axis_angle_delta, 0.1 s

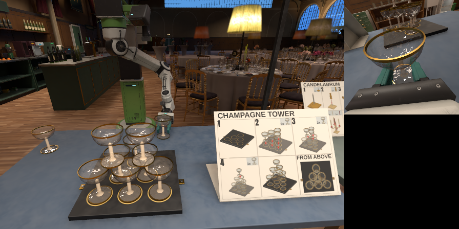R 641 274 41, 92 -17 -34, -18 -98 0, 46. Base. Camera 1490 280 487, -92 5 -38, 6 100 -1

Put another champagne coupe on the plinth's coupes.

position: 1.3 -0.2 -0.5; gripper: 2.7
